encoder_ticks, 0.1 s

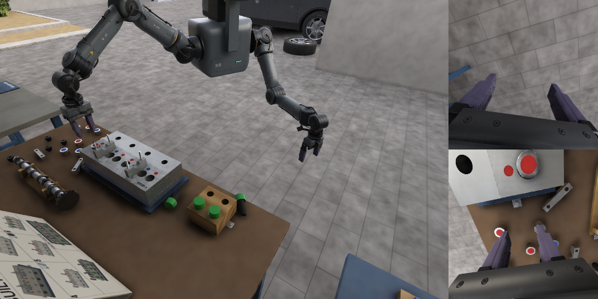R joints -19 137 -61 83 -3 50 -97, 236 -776 978, 0 0 -100, 43 -90 0, 47. L joints 34 -4 -5 64 0 -98 6, 614 183 732, 0 0 -100, 0 100 0, 94. Torso joints 341. Base. Camera 1232 -703 1526, -68 40 -61, 50 86 1
1835,3601,1357,2996,2009,2616,939,47,2435,2008,1990,2774,2046,933,2121,94,341,0,0,2048

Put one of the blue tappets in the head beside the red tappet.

1879,3585,1268,3015,2035,2595,893,47,2435,2008,1989,2775,2046,933,2121,94,342,0,0,2048
